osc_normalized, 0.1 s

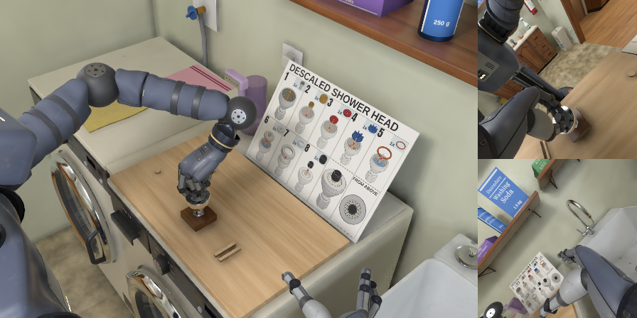R 458 -272 316, 50 86 -10, 86 -51 -7, 96, tips 15 -12 123, 21 106 124, 4 106 125, -13 107 122, -28 104 102. L 496 183 120, 0 0 -100, 99 -15 0, 13, tips 14 -33 124, 23 -60 125, 5 -60 125, -10 -43 56, -22 -42 51. Camera 89 -569 930, 44 63 -64, 82 -57 0

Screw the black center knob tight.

[0.000, 0.000, 0.000, 0.000, 0.000, 0.000, -1.00, 0.000, 0.000, 0.000, 0.000, 0.000, 0.000, 0.000, 0.000, 0.000, 0.000, 0.000, 0.000, 0.000, 0.000, 0.000, -0.001, 0.002, -0.005, -0.004, 0.005, -0.028, 1.00, 0.003, 0.046, 0.014, 0.004, -0.020, 0.005, 0.000, -0.024, 0.012, 0.000, 0.000, 0.000, 0.000, 0.000, 0.000]
